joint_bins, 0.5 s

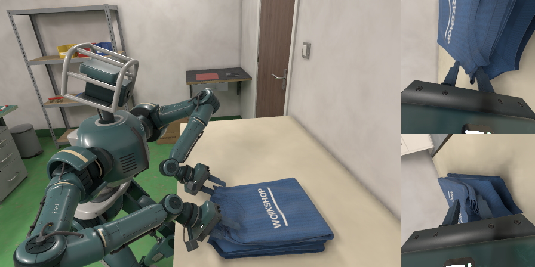R joints 99 56 -109 124 -145 44 -20, 526 -142 873, 75 35 -56, -50 -24 -83, 39. L joints 113 0 -117 118 -117 101 -128, 433 41 872, 76 36 -54, -50 -22 -84, 39. Torso joints 257. Base. Camera 654 -660 1467, -33 83 -44, 94 35 -6

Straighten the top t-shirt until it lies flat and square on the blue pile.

130 130 127 132 131 131 126 90 134 126 128 130 136 123 130 90 128 128 128 128
